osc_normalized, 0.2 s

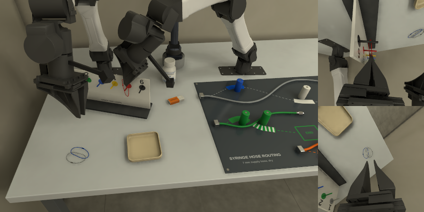R 486 -275 167, 29 -9 -95, 90 -31 30, 16. L 310 -176 125, -15 -64 -75, 89 -42 19, 0. Camera 902 -90 566, -74 2 -67, 2 100 1

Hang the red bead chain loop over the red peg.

[0.002, -0.001, 0.002, 0.000, 0.000, 0.000, 0.58, 0.000, 0.000, 0.000, 0.000, 0.000, 0.000, 1.00]
